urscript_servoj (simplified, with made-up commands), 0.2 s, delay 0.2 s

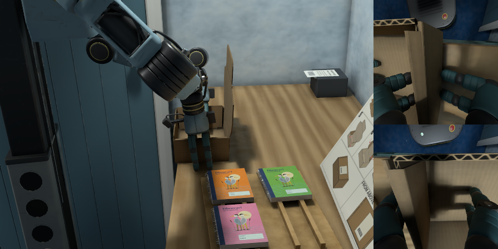R joints 44 24 -95 94 37 -71 0, 353 -51 15, 13 -1 -99, 15 99 1, 112, tips 19 -66 131, 19 67 131, -19 66 131, -19 -66 131. L joints -1 10 -16 90 23 -85 -84, 379 148 9, -3 -23 -97, 15 96 -24, 19, tips 19 14 107, 19 -21 110, -19 -21 109, -19 14 107. Torso joints 870. Base. Camera 189 -1175 610, 10 91 -40, 99 -13 -5
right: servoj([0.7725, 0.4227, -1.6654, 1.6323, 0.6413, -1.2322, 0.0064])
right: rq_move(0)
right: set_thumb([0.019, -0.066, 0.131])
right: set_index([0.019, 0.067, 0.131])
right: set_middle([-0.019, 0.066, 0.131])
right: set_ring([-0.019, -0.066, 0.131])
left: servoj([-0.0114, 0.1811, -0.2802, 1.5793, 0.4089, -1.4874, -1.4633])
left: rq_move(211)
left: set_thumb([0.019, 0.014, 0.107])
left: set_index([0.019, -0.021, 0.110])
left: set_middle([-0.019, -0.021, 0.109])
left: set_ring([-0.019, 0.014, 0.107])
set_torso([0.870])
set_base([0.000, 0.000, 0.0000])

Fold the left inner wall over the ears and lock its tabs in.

right: servoj([0.7698, 0.4016, -1.6760, 1.6053, 0.6313, -1.2488, 0.0111])
right: rq_move(20)
right: set_thumb([0.019, -0.064, 0.132])
right: set_index([0.019, 0.053, 0.135])
right: set_middle([-0.019, 0.067, 0.131])
left: servoj([-0.0105, 0.1819, -0.2787, 1.5788, 0.4114, -1.4888, -1.4653])
left: rq_move(255)
left: set_thumb([0.019, 0.008, 0.103])
left: set_index([0.019, -0.009, 0.102])
left: set_middle([-0.019, -0.008, 0.101])
left: set_ring([-0.019, 0.005, 0.099])
